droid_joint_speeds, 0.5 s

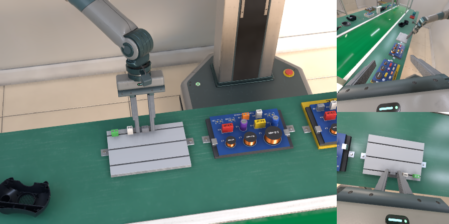R joints 61 81 -84 118 -120 59 46, 515 -479 32, 33 0 -94, -1 -100 0, 32. L joints 43 46 -14 119 -80 85 -1, 547 190 312, 19 -79 -58, -86 -42 29, 128. Torso joints 667. Base. Camera 1511 -536 1306, -63 8 -77, 15 99 -2

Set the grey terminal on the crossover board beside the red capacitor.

[0.04, 0.02, 0.04, 0.04, 0.06, 0.06, -0.02, 1.00, 0.00, 0.00, 0.00, 0.00, 0.00, 0.00, 0.00, 0.00, 0.000, 0.000, 0.000, 0.000]
